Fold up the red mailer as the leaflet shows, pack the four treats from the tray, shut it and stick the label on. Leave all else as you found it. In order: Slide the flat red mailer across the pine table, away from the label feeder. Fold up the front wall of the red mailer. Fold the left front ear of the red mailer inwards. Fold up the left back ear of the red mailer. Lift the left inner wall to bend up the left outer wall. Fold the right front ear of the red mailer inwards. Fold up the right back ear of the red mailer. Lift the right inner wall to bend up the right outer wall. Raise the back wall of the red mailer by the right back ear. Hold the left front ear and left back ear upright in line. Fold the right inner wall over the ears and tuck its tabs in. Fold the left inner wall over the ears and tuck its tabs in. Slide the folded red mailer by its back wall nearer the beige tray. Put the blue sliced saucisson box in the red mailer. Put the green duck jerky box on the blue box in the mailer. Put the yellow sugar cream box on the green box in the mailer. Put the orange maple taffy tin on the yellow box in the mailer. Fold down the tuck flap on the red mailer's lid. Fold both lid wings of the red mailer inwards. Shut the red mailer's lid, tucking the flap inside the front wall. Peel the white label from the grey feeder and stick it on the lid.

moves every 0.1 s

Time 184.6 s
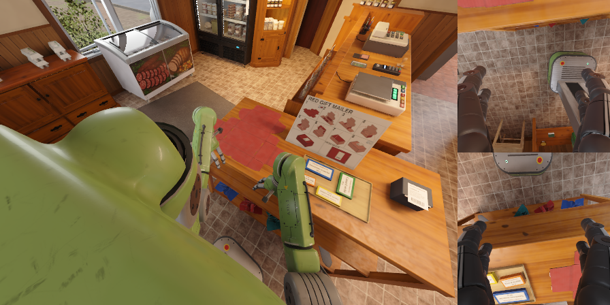C554 R546663309500600500427500568126t518426647i518574647m482574647r482426647e545615233 L477660361500600500573500432126t518574647i518426647m482426647r482574647e473616286 E543554

R500499499 L500499499
R500499499
Re500499501 Le500507502
L500499498
hold
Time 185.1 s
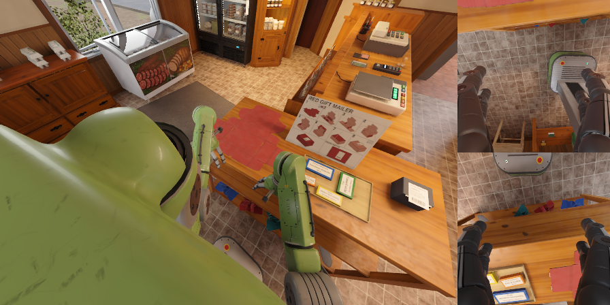C554 R546662309500600500427500568126t518426647i518574647m482574647r482426647e545614233 L477659361500600500573500432126t518574647i518426647m482426647r482574647e473617286 E543554

hold
hold
B500501500
B501505501
B502513503
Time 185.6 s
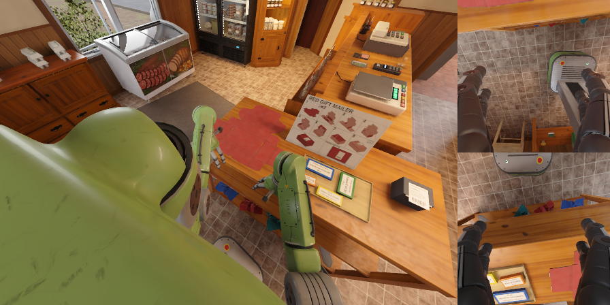C554 R545662309500600500427500568126t518426647i518574647m482574647r482426647e544614234 L477659361500600500573500432126t518574647i518426647m482426647r482574647e473617287 E543554

B503522505
B504530507
B505538509
B506545511
